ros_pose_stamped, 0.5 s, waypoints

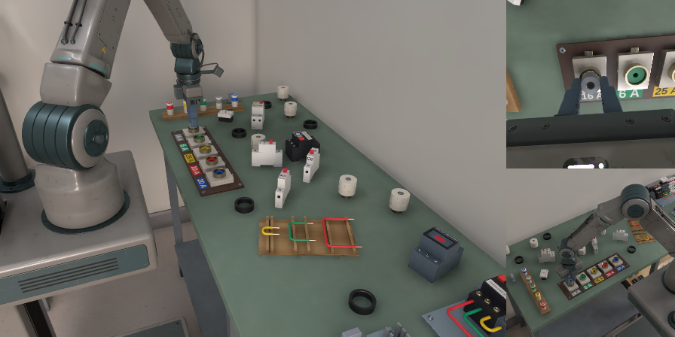R 367 401 856, 0 0 -100, 1 -100 0, 25. Base. Camera 136 -729 1378, 30 80 -52, 94 -35 0
pose: {position: {x: 0.3674, y: 0.4009, z: 0.8562}, orientation: {x: -1.000, y: -0.005, z: -0.001, w: 0.001}}
gripper: {position: 0.0251}
base: {forward: 0.0000, left: 0.0000, turn_left: 0.000}

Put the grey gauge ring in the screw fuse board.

pose: {position: {x: 0.3671, y: 0.4013, z: 0.8547}, orientation: {x: -1.000, y: -0.005, z: -0.001, w: 0.001}}
gripper: {position: 0.0000}
